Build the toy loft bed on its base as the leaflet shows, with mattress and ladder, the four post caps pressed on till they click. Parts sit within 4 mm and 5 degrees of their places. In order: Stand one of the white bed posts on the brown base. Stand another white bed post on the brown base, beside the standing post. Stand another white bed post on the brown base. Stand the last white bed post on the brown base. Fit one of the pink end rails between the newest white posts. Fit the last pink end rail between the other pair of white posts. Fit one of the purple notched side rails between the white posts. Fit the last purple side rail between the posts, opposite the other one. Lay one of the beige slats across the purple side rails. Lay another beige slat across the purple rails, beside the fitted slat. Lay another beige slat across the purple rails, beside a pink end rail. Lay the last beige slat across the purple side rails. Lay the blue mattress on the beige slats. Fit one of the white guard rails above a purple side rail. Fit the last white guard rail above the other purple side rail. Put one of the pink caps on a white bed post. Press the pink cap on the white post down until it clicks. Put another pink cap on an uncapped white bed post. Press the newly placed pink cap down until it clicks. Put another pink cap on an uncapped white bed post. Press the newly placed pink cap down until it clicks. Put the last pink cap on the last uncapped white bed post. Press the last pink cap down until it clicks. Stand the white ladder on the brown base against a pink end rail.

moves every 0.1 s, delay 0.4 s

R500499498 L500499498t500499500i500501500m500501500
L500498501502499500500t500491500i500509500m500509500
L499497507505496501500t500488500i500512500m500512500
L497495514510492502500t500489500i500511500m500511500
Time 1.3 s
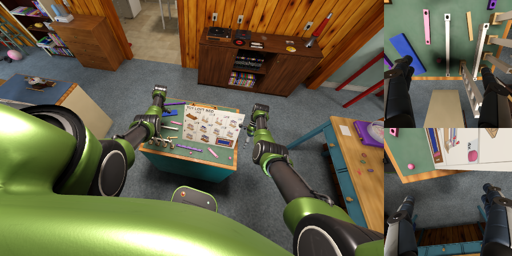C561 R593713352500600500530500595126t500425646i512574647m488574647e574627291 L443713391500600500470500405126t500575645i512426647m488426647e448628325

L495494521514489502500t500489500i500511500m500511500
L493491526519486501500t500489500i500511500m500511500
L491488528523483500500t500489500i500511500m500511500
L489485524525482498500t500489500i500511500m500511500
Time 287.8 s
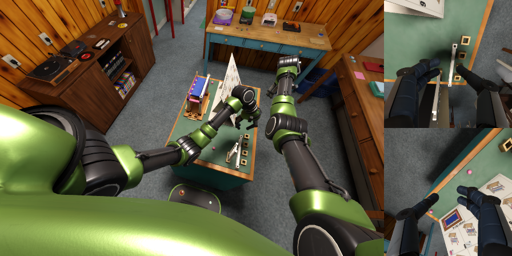C561 R624654398501600498416500446034t500474646i512525647m488525647e580603307 L571664342501600495596497471030t500524646i512477647m488477647e491635298

L501520490
hold
L499502498
hold
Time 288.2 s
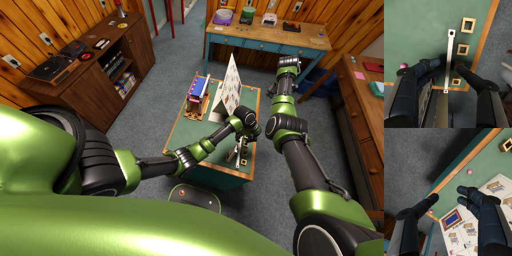C561 R624654398501600498416500446034t500474646i512525647m488525647e580603307 L573680330500600500596500471030t500524646i512477647m488477647e487641288

L499499499
hold
hold
hold
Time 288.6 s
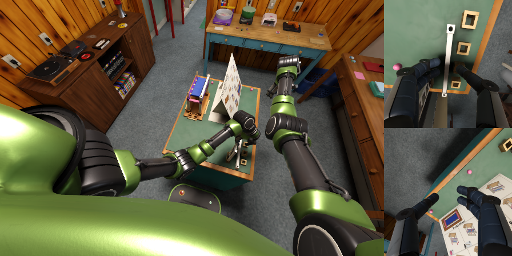C561 R624654398501600498416500446034t500474646i512525647m488525647e580603307 L574684329500600500596500472030t500524646i512477647m488477647e486642286

hold
L499499500
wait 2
L498507501t500498500i500502500m500501500
L498515503t500495498i500504499m500504499
L498522503t500498500i500501500m500501500
L498524502t500496499i500503499m500504499
L498523501t500499500i500502500m500502500
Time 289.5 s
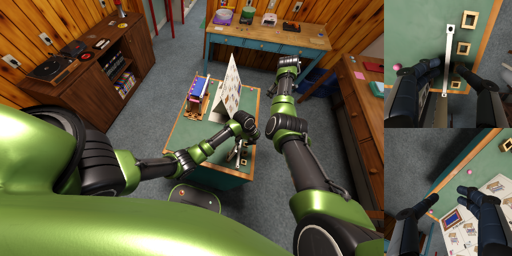C561 R624654398501600498416500446034t500474646i512525647m488525647e580603307 L574684329500600500596500472030t500524646i512477647m488477647e486642286

L498520500t500498500
L499513500t500500501
Lt500498500i500502500m500502500
Lt500501500i500499500m500499500
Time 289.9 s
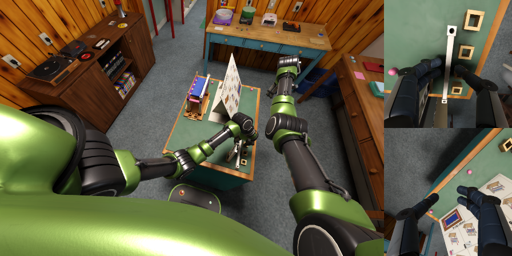C561 R624654398501600498416500446034t500474646i512525647m488525647e580603307 L574690330500600500596500472024t500521645i512479646m488479646e485643286

Lt500501500i500500501m500500501
Lt500501500
hold
Lt500496500i500506499m500506499
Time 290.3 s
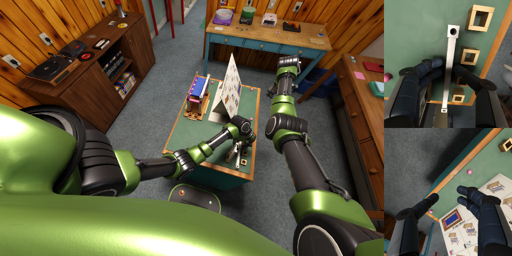C561 R624654398501600498416500446034t500474646i512525647m488525647e580603307 L573695330500600500596500472021t500520645i512481646m488481646e485643286

Li500507499m500506499
Lt500496500m500506499
Lt500496500i500505500m500505500
Lt500496500i500504500m500504500
Lt500501500i500505500m500504500
Lt500498499i500502499m500501499
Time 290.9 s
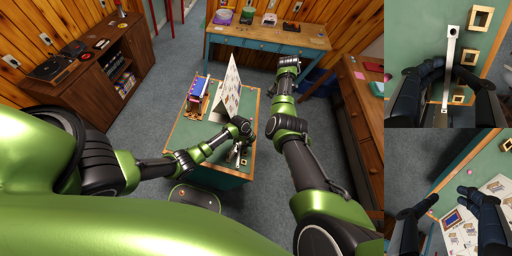C561 R624654398501600498416500446034t500474646i512525647m488525647e580603307 L573696330500600500596500472015t500517645i512485647m488485647e485643286

Lt500494497i500503498m500503498
Lt500489496i500505497m500505498
Li500506497
L499494499m500506498
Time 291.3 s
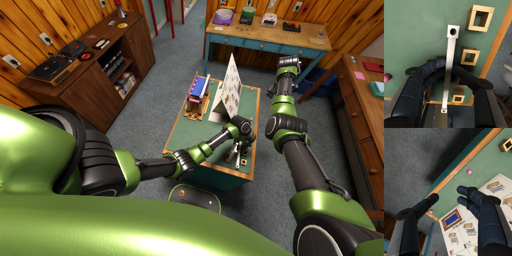C561 R624654398501600498416500446034t500474646i512525647m488525647e580603307 L573696330500600500596500472010t500515646i512489647m488489647e485643286

L499485498i500507497m500507497
L499478498t500493497
L499475498501500499500
L499479498
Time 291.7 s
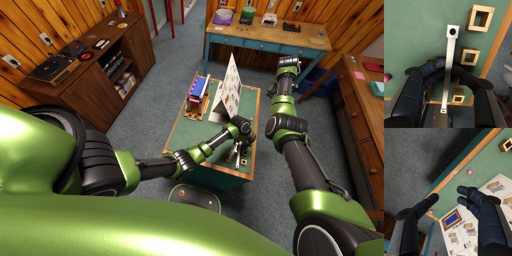C561 R624654398501600498416500446034t500474646i512525647m488525647e580603307 L573696330500600500596500472008t500514645i512489646m488489646e485643286

L499487499
hold
hold
hold
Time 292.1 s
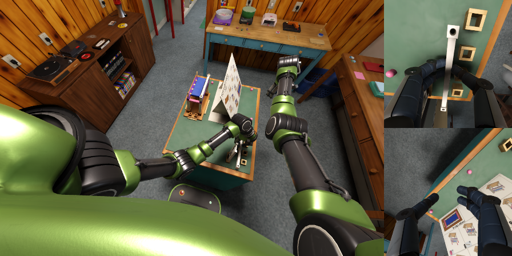C561 R624654398501600498416500446034t500474646i512525647m488525647e580603307 L573690330500600500596500472008t500513645i512489646m488489646e485643286

hold
hold
hold
L499488502
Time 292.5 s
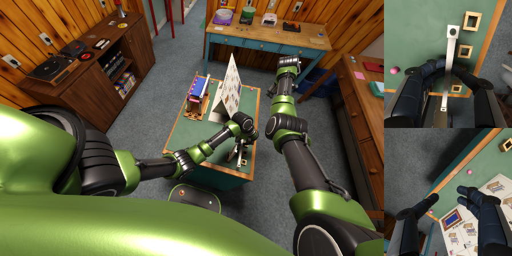C561 R624654398501600498416500446034t500474646i512525647m488525647e580603307 L573687330501600501596500472008t500514644i512489646m488489646e485643286

L500476507500500499500
L501462516500499497500
L502453524499498496500
L502448532499498495500
L502446536499497494500
L499446539499496494500
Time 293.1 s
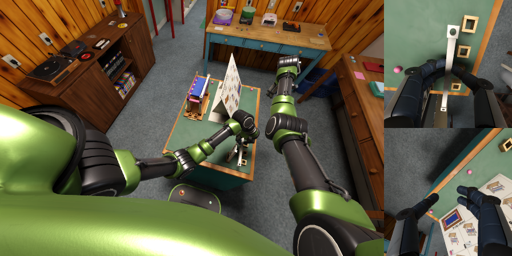C561 R624654398501600498416500446034t500474646i512525647m488525647e580603307 L574683331501600501596499472008t500514644i512489646m488489646e486642286

L495446538498495493500
L486449533497492492500
R498500497500501500500 L476454526496489491500
R493506493 L463463515495485491500
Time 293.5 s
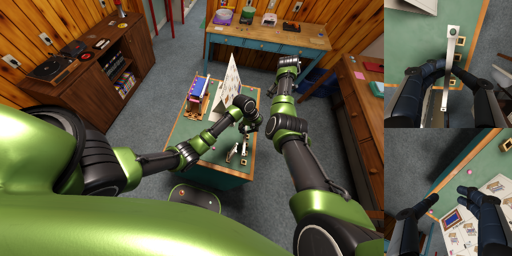C561 R624654398501600498416500446034t500474646i512525647m488525647e580603307 L575666342507600500597493475008t500514644i512489646m488489646e489638293

R487516487501501500500 L452472505493483491500
R479529481501501500500 L443482494492481491500
R474539477501502500500 L438490488492480492500
R470546474501503500500 L436500486494480495500
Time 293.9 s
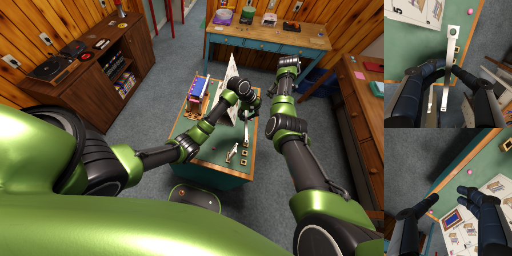C561 R624654398501600498416500446034t500474646i512525647m488525647e580604307 L570649353517599498597483485008t500514644i512489646m488489646e489634301

R468550473 L436509489496480498500
R469551474501503500500 L442520496501483503500
R472549477 L450528503506486507500
R480542483 L462534510510490511500
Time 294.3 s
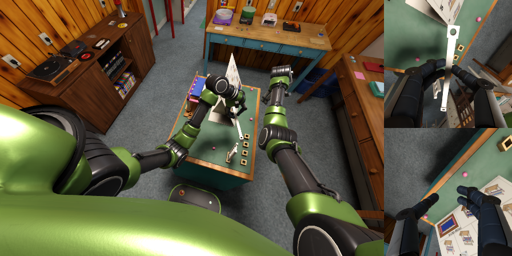C561 R617664392501600499415500447034t500474646i512525647m488525647e577614302 L552643351528596494596473509008t500514644i512489646m488489646e478642297

R488534489500501501500 L472535514512494513500
R495521494 L483530514512497512500
L490523511510499510500
R499502499 L495513507
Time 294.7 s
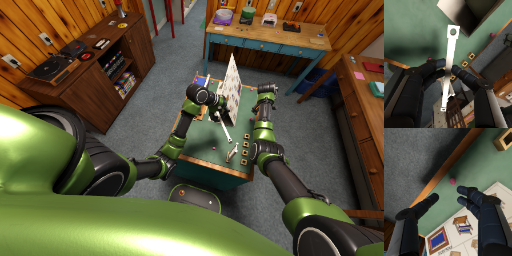C561 R609679385501600500413501450034t500474646i512525647m488525647e571627292 L535648351527596500593474526008t500514644i512489646m488489646e465649287

L497506503503500503500
hold
hold
hold
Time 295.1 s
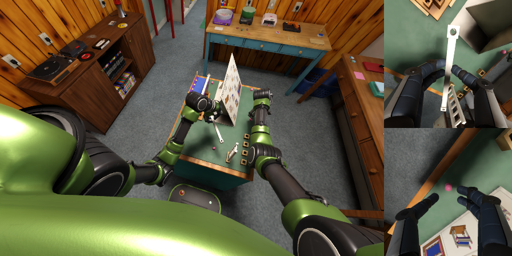C561 R606688383500600500413500451034t500474646i512525647m488525647e569630289 L527660356513598515595484528008t500514644i512489646m488489646e462651281

R500507500t500505500i500495500m500495500
R500516500t500503499i500497499m500497499
R499523500t500506498i500495498m500495498
R499524500500500499500t500501500i500499500m500499500
R499523500t500504500i500497500m500497500 Lt500493498m500508497
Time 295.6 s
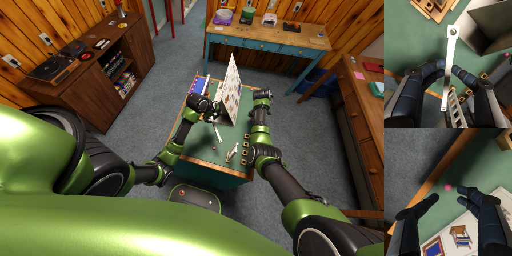C561 R606688383500600500413500451034t500474646i512525647m488525647e569630290 L527661357511598516595485528008t500514644i512489646m488489646e462651280

R500520500t500507498i500495499m500495499
R500513499t500501500i500499500m500499500
Rt500497501i500502501m500501501
hold
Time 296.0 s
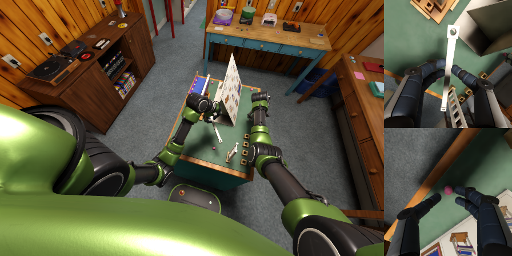C561 R605695383500600500413500451025t500479644i512521646m488521646e569629291 L527661357511598516595485528008t500514644i512489646m488489646e462651280

hold
Rm500501500
hold
Rt500504500i500495500m500495500
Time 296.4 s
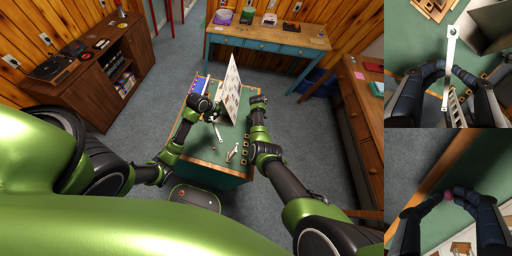C561 R606700383501600500413500451021t500481645i512519646m488519646e570628292 L527661357511598516595485528008t500514645i512489646m488489646e462651280

hold
Rt500505500i500494500m500495500
Rt500505500i500494500m500495500
Rt500505500i500494500m500495500
Rt500505500i500494500m500495500
R499499499t500502499i500498499m500498499
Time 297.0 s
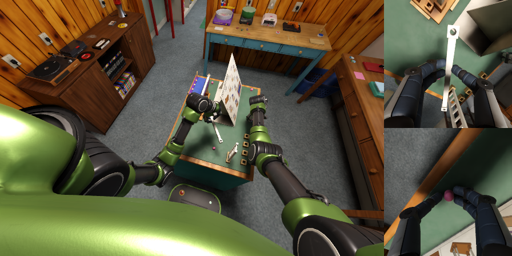C561 R606700383501600500413501451021t500480645i512519647m488518647e570628292 L527661357511598516595485528008t500514645i512489646m488489646e462651280

Rt500505498i500496498m500496498
Rt500509496i500494497m500493497
Rt500510496i500493497m500492497
R499494499i500493497m500492497
